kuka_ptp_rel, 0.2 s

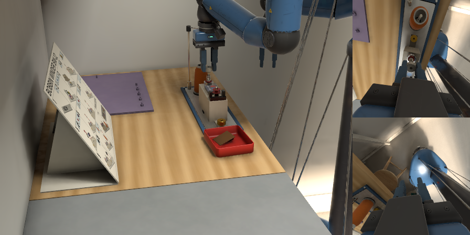R joints -10 -28 121 0 -93 80, 258 -186 912, 0 0 -100, -94 -34 0, 33. L joints -25 -6 113 0 -106 -25, 361 82 962, 0 0 -100, -77 -64 0, 24. Torso joints 831. Base. Camera -351 1471 1480, 47 -78 -41, -86 -51 -3

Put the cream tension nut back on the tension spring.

L: PTP_REL {A1 0.17, A2 -0.23, A3 -0.89, A4 0.00, A5 1.12, A6 -0.17}
L: GRIP(0.1)
